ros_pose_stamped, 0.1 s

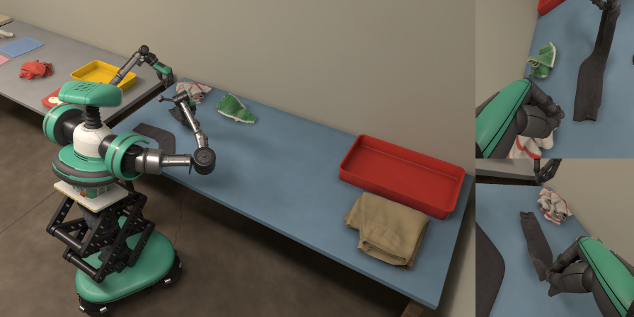R 523 -130 146, 0 9 -100, 88 47 5, 0, tips 16 43 125, 22 49 125, 6 52 126, -13 47 122, -28 49 109. L 695 144 148, -5 -6 -100, -32 94 -5, 0, tips 12 -44 123, 22 -48 125, 4 -52 126, -12 -51 122, -28 -53 109. Base. Camera -596 -1229 1296, 60 42 -68, 55 -83 -3
right_pose: {position: {x: 0.5228, y: -0.1299, z: 0.1463}, orientation: {x: -0.513, y: -0.857, z: -0.039, w: 0.021}}
right_gripper: {position: 0.0000}
right_thumb: {thumb_x: 0.0161, thumb_y: 0.0433, thumb_z: 0.1248}
right_index: {index_x: 0.0218, index_y: 0.0492, index_z: 0.1253}
right_middle: {middle_x: 0.0056, middle_y: 0.0516, middle_z: 0.1257}
right_ring: {ring_x: -0.0126, ring_y: 0.0473, ring_z: 0.1218}
right_little: {little_x: -0.0280, little_y: 0.0486, little_z: 0.1092}
left_pose: {position: {x: 0.6948, y: 0.1445, z: 0.1476}, orientation: {x: 0.164, y: -0.986, z: 0.028, w: 0.030}}
left_gripper: {position: 0.0000}
left_thumb: {thumb_x: 0.0119, thumb_y: -0.0439, thumb_z: 0.1226}
left_index: {index_x: 0.0222, index_y: -0.0484, index_z: 0.1251}
left_middle: {middle_x: 0.0036, middle_y: -0.0517, middle_z: 0.1258}
left_ring: {ring_x: -0.0123, ring_y: -0.0511, ring_z: 0.1220}
left_little: {little_x: -0.0280, little_y: -0.0531, little_z: 0.1092}
base: {forward: 0.0000, left: 0.0000, turn_left: 0.000}

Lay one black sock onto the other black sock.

right_pose: {position: {x: 0.5228, y: -0.1300, z: 0.1462}, orientation: {x: -0.513, y: -0.857, z: -0.039, w: 0.021}}
right_thumb: {thumb_x: 0.0216, thumb_y: 0.0860, thumb_z: 0.0979}
right_index: {index_x: 0.0175, index_y: 0.0243, index_z: 0.1117}
right_middle: {middle_x: 0.0048, middle_y: 0.0373, middle_z: 0.1178}
right_ring: {ring_x: -0.0126, ring_y: 0.0475, ring_z: 0.1217}
right_little: {little_x: -0.0279, little_y: 0.0493, little_z: 0.1091}
left_pose: {position: {x: 0.6929, y: 0.1370, z: 0.1430}, orientation: {x: 0.155, y: -0.987, z: 0.027, w: 0.030}}
left_thumb: {thumb_x: 0.0129, thumb_y: -0.0429, thumb_z: 0.1226}
left_index: {index_x: 0.0242, index_y: -0.0514, index_z: 0.1261}
left_middle: {middle_x: 0.0036, middle_y: -0.0507, middle_z: 0.1259}
left_ring: {ring_x: -0.0123, ring_y: -0.0512, ring_z: 0.1220}
left_little: {little_x: -0.0279, little_y: -0.0532, little_z: 0.1092}
base: {forward: 0.0001, left: 0.0000, turn_left: 0.000}
